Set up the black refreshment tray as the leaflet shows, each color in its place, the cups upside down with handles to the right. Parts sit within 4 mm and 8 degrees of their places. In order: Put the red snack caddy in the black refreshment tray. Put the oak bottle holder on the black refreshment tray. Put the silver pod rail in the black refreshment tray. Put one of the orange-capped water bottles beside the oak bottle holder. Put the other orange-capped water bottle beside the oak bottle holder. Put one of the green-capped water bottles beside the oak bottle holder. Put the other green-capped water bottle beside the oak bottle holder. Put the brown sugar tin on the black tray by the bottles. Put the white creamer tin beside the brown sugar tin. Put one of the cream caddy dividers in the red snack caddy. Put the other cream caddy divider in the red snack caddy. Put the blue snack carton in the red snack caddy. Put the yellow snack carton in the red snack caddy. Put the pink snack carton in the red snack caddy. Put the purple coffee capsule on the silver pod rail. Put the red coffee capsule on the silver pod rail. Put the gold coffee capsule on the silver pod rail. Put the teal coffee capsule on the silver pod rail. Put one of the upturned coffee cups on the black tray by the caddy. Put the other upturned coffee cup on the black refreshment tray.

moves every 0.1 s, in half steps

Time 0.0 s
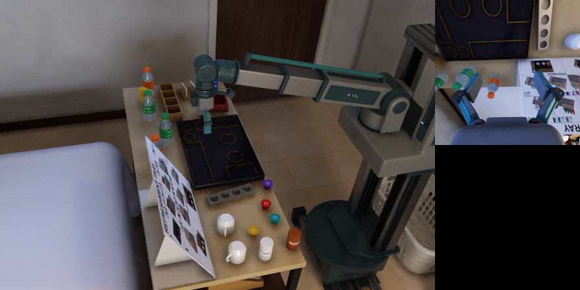C541 R493748562500600500524500403096e517697567

hold
B500495494
B500483481
B500466463
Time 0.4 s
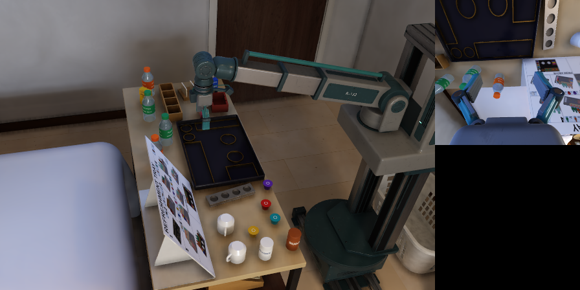C541 R491748571500600500521501402096e516697572

B501452447
B502445439
B504446440
B506454448
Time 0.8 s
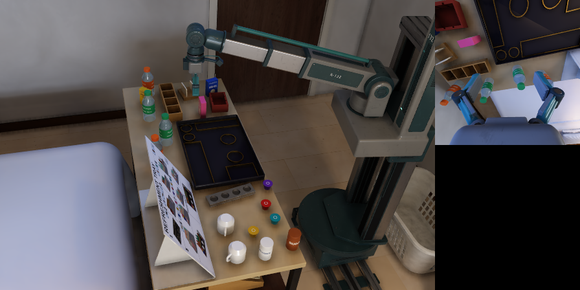C541 R484748618500600500507500400096e508697619

B506468463
B503485482
hold
hold
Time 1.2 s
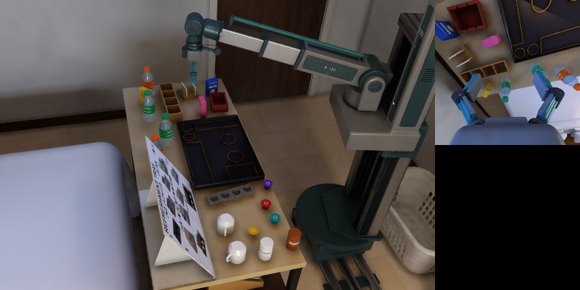C541 R482748639500600500500500400096e506697639

hold
hold
hold
hold
hold
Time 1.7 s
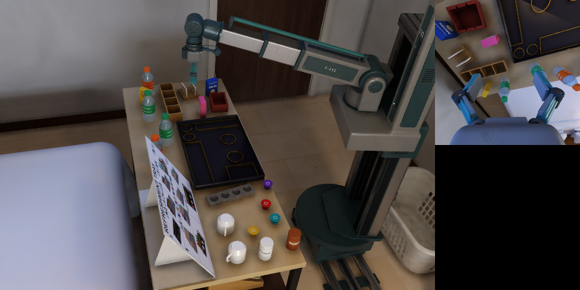C541 R482748639500600500500500400096e506697638

R508508511500512500500
R517518521500526500500
R526528532500538500500
R531532539500546500500
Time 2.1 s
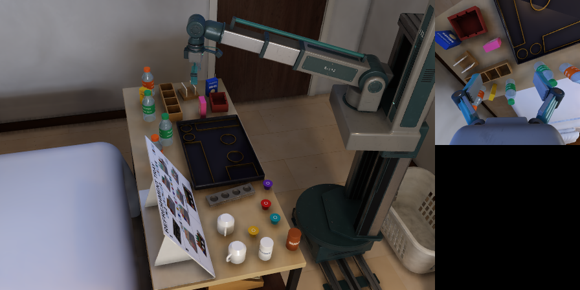C541 R484751642500600500487500401096e508699640

R533536541500548500500
R534536543500550500500
R534538543500550500500
R534538543500550500500
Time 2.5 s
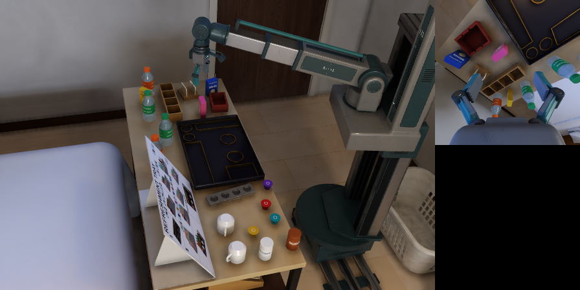C541 R489756649500600500461500408096e513704646

R534540543500550500500
R533540541500550500500
R533542541500550500500
R532544543500552500500
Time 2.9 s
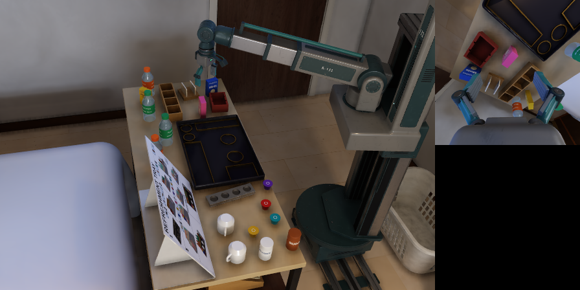C541 R494762655500600500441500420096e518710652

R534546543500552500500
R534546543500550500500
R534548543502550500500
R535550541502550498500
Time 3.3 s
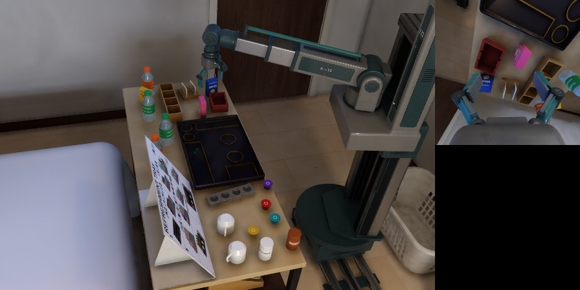C541 R499770662500600500419500441096e523716657

R535554541500550498500
R534558543500550500500
R534566543500550500500
R533572541500550500500
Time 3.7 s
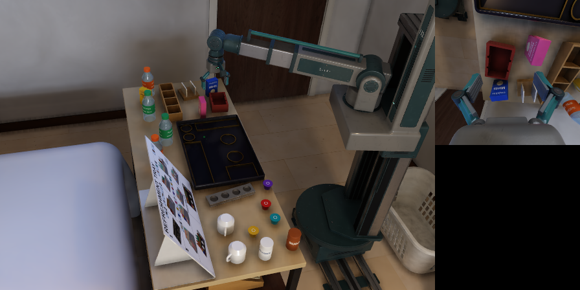C541 R504778668500600500407500462096e528724663

R529580536500544500500
R524580530500536500500
R517568521502524500500
R510550512502514500500
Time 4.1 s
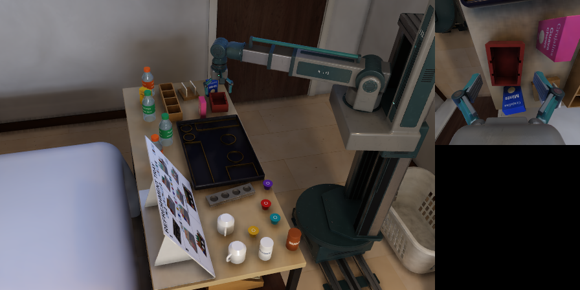C541 R508791673500600500401500484096e532734667

R505530505
hold
hold
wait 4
R500508500
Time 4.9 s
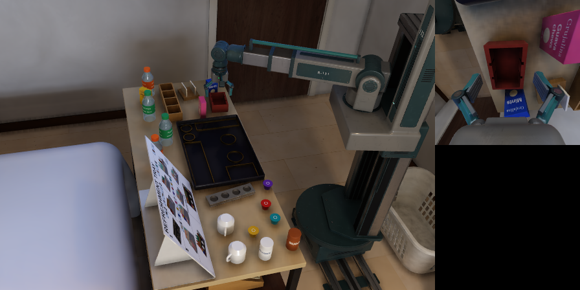C541 R509794674500600500401500485096e533737667

R502516498
R502530498
R502538498
R500534500
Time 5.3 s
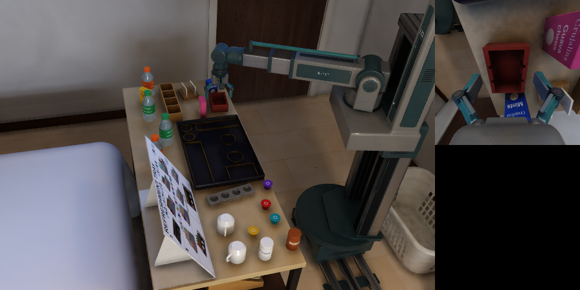C541 R509797674500600500401500485096e533740667

R500526500
hold
hold
hold
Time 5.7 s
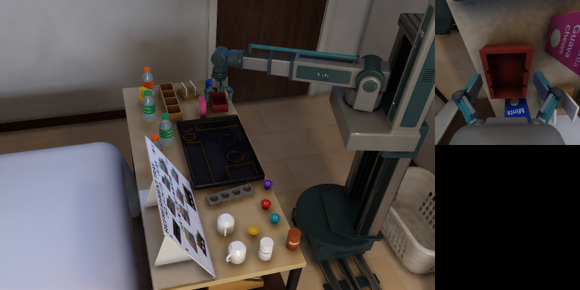C541 R509801674500600500401500485096e533743667

R500500500498502500460
R500500500498502500460
R500500500500500500460
R500500500500500500500
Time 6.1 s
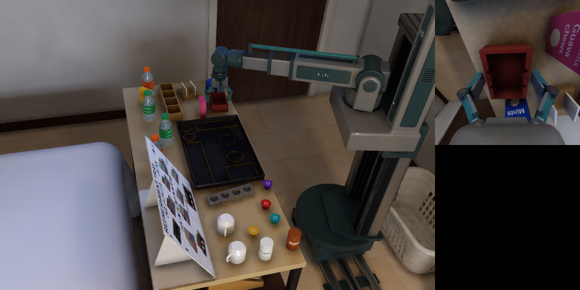C541 R509801674500600500401500486082e533743667

R500500500500500500460
R500500500500500500460
R500500500500500500490
R500500500500500500490
R500500500500500500490
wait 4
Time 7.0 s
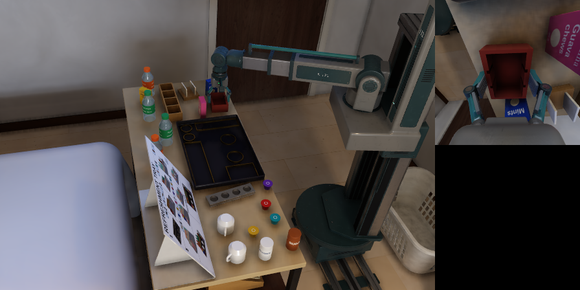C541 R509801674500600500401500486075e533743667

R500482500
R501462496500498500500
R503430478500490500500
R508412455500480500500
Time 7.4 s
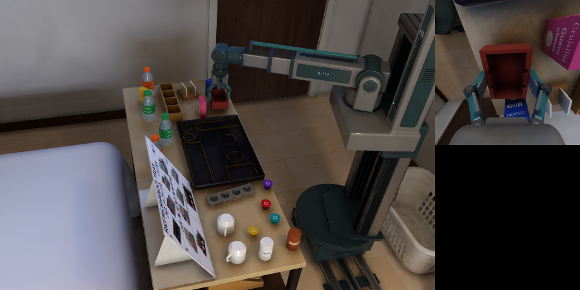C541 R509794672500600500401500483075e533739666

R515410425500468500500
R520424402500460500500
R522444388500454500500
R523460380498450500500
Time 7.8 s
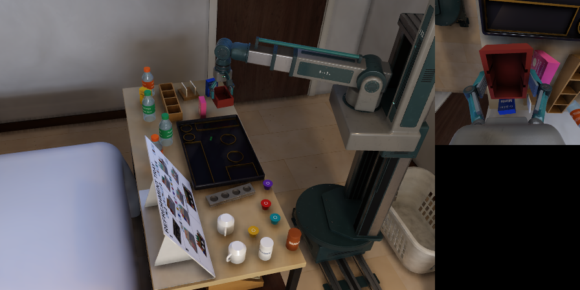C541 R512783658500600500407500463075e536728655

R523474378498448500500
R524482376498448500500
R524490376498448500500
R524494376500448500500
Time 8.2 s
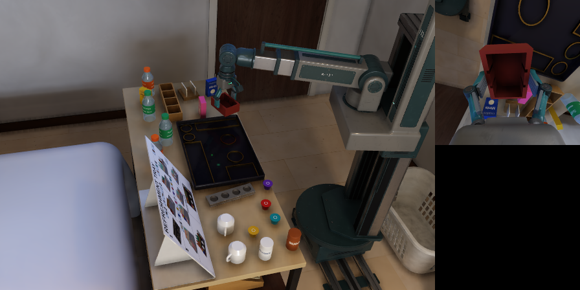C541 R516780639500600500421500439075e540725639

R524498376500448500500
R523502378500448500500
R523504378498450500500
R523506378498450500500
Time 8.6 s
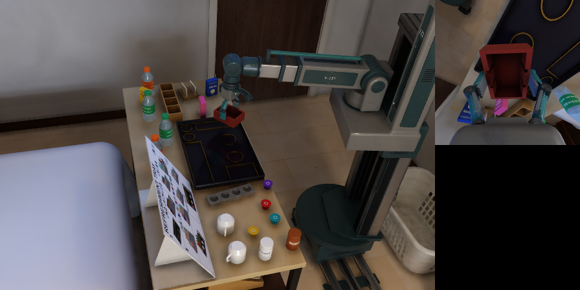C541 R519780622500600501438500422075e544726624

R526508376498450500500
R526510376498448500500
R526510376498448500500
R523510378498448500500
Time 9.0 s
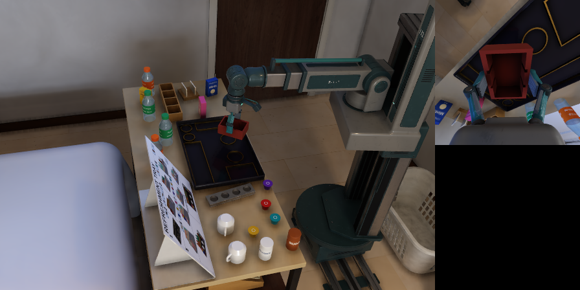C541 R524782601500600500465500406075e547727608

R523510378500448500500
R523512378500448500500
R524514376500448500500
R524520376498448500500
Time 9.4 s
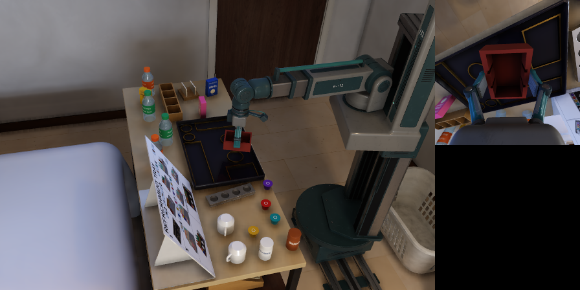C541 R527783584500600501489501401075e550728592

R523528378498450500500
R523538382498452500500
R520548402498458500500
R515552423498468500500
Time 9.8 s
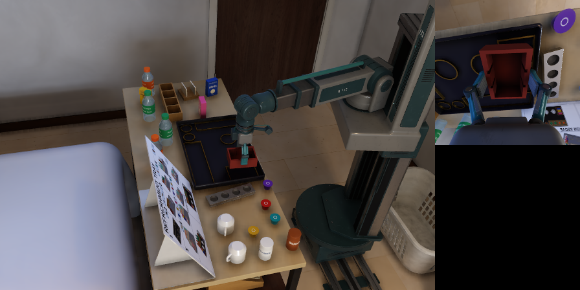C541 R531790564500600500517500401075e553732577

R511546453498480500500
R506534475
R503520490500496500500
hold
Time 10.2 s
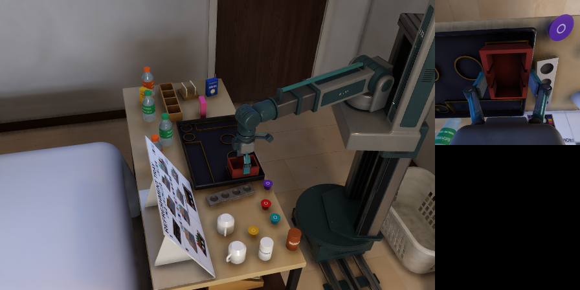C541 R532795560500600500524500403075e553738572

hold
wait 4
R498502500
R498506498
R498512498
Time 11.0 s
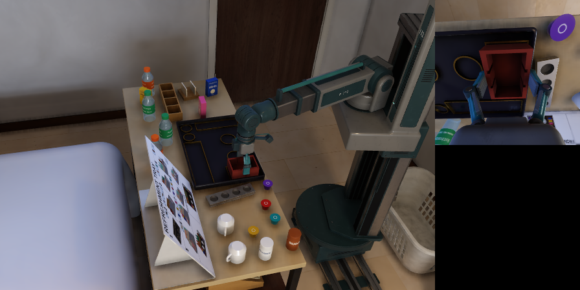C541 R532796560500600500524500403075e553738572

R500516498
R500516500
R500514500
hold
